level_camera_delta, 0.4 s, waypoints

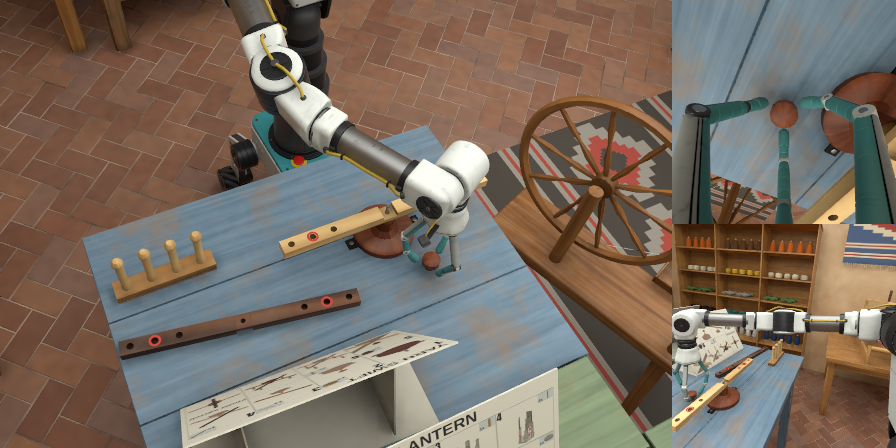R 252 1160 704, 0 100 0, -42 0 91, 48, tips 0 -30 199, 27 15 200, -26 15 200. Base. Camera 1187, 4 83 56, 100 -5 0

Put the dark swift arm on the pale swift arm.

R500500500500499500479t500508500i491495500m509495500 B500501500
